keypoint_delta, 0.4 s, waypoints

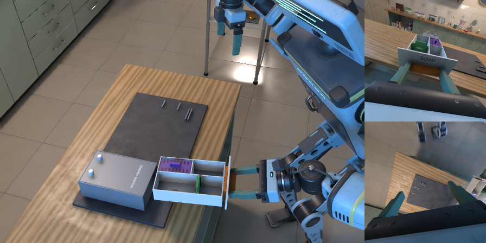R 133 645 1017, 0 100 0, 31 0 -95, 110. L 134 865 643, -94 30 14, 15 0 99, 69. Base. Camera 981, -1 70 72, 100 1 0

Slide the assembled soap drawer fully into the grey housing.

R499500500 L501556500498499490501499509
